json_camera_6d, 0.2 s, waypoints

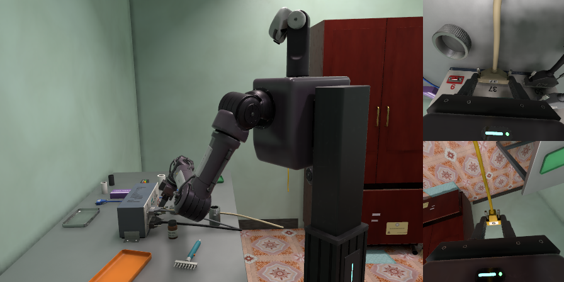R 373 -17 1658, -9 63 77, -98 -20 5, 32. L -213 276 1308, -49 86 17, -3 18 -98, 69. Base. Camera 566, -3 -98 -19
{"right": {"position": [0.373, -0.017, 1.658], "rotation": [-0.187, 0.748, -0.637, -0.979, -0.198, 0.054], "gripper": 0.032}, "left": {"position": [-0.213, 0.276, 1.308], "rotation": [0.873, 0.484, 0.066, -0.025, 0.179, -0.984], "gripper": 0.069}, "base": [0.000, 0.000, 0.000]}

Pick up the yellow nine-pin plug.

{"right": {"position": [0.372, -0.017, 1.658], "rotation": [-0.174, 0.747, -0.642, -0.982, -0.181, 0.056], "gripper": 0.022}, "left": {"position": [-0.232, 0.274, 1.308], "rotation": [0.855, 0.513, 0.078, -0.023, 0.187, -0.982], "gripper": 0.059}, "base": [0.000, 0.001, 0.000]}
